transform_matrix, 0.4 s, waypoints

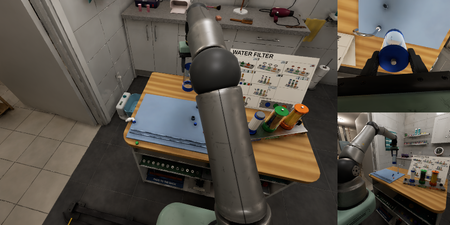R 646 210 264, 0 0 -100, -29 96 0, 56. Base. Camera 7 167 712, 63 14 -77, 22 -98 0
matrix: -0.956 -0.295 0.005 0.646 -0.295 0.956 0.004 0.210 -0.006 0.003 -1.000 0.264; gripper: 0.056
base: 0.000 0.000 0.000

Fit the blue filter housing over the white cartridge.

matrix: -0.664 -0.748 0.002 0.620 -0.748 0.664 0.001 0.143 -0.002 0.000 -1.000 0.284; gripper: 0.047
base: 0.000 -0.001 0.000
